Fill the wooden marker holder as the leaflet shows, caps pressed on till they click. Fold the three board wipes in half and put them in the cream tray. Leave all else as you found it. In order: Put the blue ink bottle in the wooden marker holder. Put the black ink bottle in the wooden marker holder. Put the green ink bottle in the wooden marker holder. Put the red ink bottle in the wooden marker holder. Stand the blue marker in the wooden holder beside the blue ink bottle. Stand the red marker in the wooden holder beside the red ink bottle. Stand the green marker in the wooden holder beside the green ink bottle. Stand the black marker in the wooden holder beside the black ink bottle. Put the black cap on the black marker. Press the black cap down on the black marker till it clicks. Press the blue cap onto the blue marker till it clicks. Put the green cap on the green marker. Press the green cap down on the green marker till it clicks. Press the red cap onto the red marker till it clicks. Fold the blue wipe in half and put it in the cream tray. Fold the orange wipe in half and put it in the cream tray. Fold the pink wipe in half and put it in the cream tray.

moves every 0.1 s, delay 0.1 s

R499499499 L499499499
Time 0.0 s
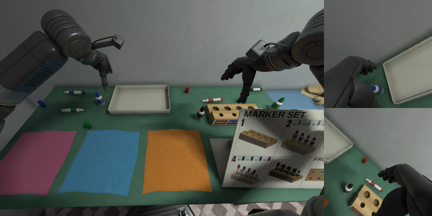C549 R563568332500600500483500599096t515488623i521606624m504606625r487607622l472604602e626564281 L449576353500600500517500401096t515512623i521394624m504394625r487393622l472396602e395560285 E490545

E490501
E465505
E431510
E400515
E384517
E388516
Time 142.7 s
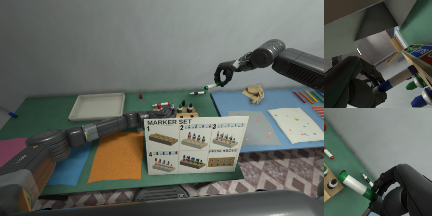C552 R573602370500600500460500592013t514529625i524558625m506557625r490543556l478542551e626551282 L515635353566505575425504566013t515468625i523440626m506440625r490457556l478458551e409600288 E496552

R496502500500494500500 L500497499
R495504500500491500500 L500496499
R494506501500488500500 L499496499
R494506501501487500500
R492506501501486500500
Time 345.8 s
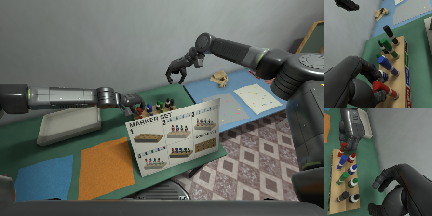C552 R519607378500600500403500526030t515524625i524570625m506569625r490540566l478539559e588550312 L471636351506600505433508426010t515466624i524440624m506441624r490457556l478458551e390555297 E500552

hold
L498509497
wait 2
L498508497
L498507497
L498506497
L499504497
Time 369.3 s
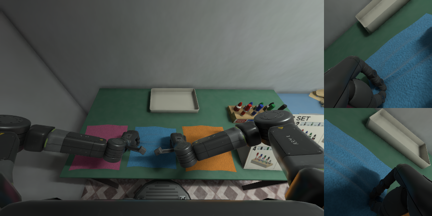C552 R516666315493600501500499600009t516532623i523544624m506568624r490543556l478542551e592590300 L467667318507600501486502401007t515467622i522456623m506433624r490457556l478458551e390581290 E500552

L500503497
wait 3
Rt501513496i498494497m500493498r500500501l500500501 Lt501490497i498505498m500507499r500500501l500500501
R502502498t502523491i496489495m499488496 Lt502480493i496509496m500512497
Rt502525490i496488494m499487496 L499502497t503478491i496510495m500513496
Rt502524490r500500499l501500500 Lr500500499
R501502499m500496499 L500501499t504484493m500507498l500500499
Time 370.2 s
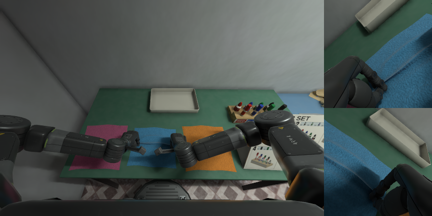C552 R516667314493600501500499600000t513543620i522542623m505557621r490543557l478542552e593590299 L467667317507600500486501401000t513457619i523457623m506443621r490457557l478458552e390581290 E500552

Rm500496499
Rl500500499 Lt505485494
R501502500 L499502499t505484493m499507497
hold
hold
hold
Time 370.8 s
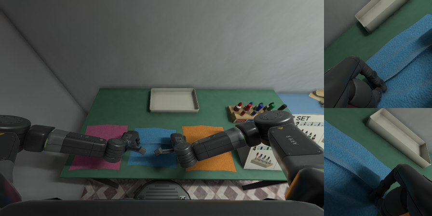C552 R516667314493600501500499600000t512543620i521542623m505556621r490543556l478542551e592590300 L467667318507600500486501401000t513457620i523457623m505443622r490457556l478458551e390581290 E500552

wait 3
L499501499
hold
L499502499
hold
hold
L499501499
R501500499 L499499499
R501497499 L499496499
R501494500 L500493499
R501491500 L500490500
R501488499t506515493m500496498 L501489500
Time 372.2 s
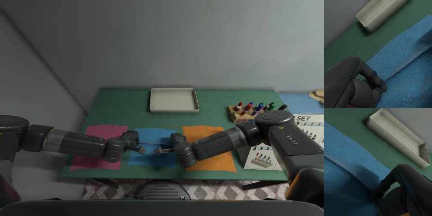C552 R516665314493600501500499600000t512543619i521542623m505556621r490543556l478542551e593589299 L467665317507600500486501401000t513456620i523457623m505444622r490457556l478458551e390580289 E500552

R501488499 L501488499
R501488499 L501488499
R501488499 L500487499
R500488499 L500488499
R500489500e500493504 L500489499
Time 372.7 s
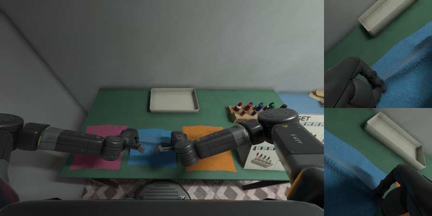C552 R516659314493600501500499600000t511544619i521542623m505556621r490543556l478542551e594587300 L467659317507600500486501401000t513456619i523457623m505444622r490457556l478458551e388578289 E500552

R500490500 L500490500
R501493499 L500493500e499494502
R500495499 L501495500
hold
hold
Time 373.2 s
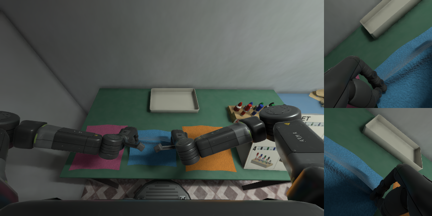C552 R516657314493600501500499600000t511544619i521542623m505556621r490543556l478542551e594585301 L467657317507600500486501401000t513456619i523457623m505444622r490457556l478458551e388576290 E500552

L500499499
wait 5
R501497500 L501497499
R501495500 L501495499
R501491500 L500491500
R501488500 L500488501
R500484500 L500484501
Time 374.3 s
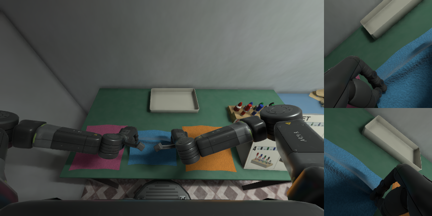C552 R516654314493600501500499600000t511544619i521542623m505556621r490543556l478542551e595584301 L466654317507600500486501401000t513456619i523457623m505443622r490457556l478458551e387574290 E500552

R500482501 L501482501
R500481501e501489504 L500480501
R501481501e501487505 L500480501
R501481501 L500481500
R501481501 L501482501e497488502
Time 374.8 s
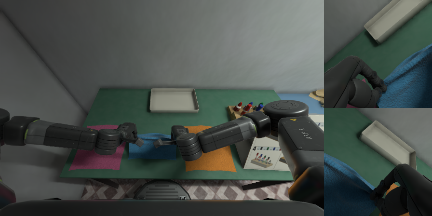C552 R516646315493600501500499600000t511544619i521542623m505556621r490543556l478542551e596579303 L466646318507600500486501401000t513456619i523457623m505443622r490457556l478458551e385570289 E500552

R500480501 L501481501e498487502
R500481501 L501481501
R501481501 L500480501
R501481500 L500481501
R500480500 L500480501
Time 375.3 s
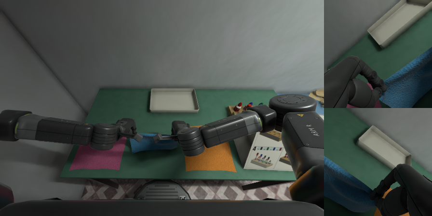C552 R516637316493600501500499600000t511544619i521542623m505556621r490543556l478542551e597574304 L466637319507600500486501401000t513455619i523457623m505444622r490457556l478458551e384564290 E500552

R500481500 L501481500
R501483501 L501482501
R501485501 L501485500
R501489500 L500489500
R500492500 L500493500
